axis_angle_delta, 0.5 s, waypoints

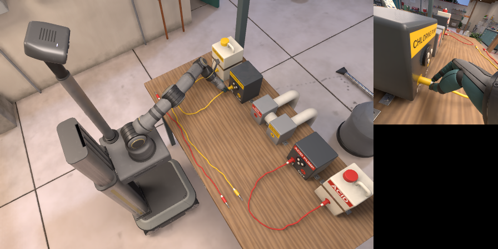R 633 83 916, 54 -7 -84, -13 -99 0, 0, tips 9 32 104, 13 47 106, 5 38 53. Base. Camera 97 -662 2106, 16 48 -86, 87 -48 -10

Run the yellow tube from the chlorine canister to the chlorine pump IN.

position: -0.3 -0.3 -0.2; rotation: 0.15 -0.74 0.65 0.9; gripper: 0.0; thumb: 0.6 2.2 -0.9; index: 0.5 -2.6 -1.2; middle: 0.0 0.0 0.0
base: 0.1 0.0 0.0
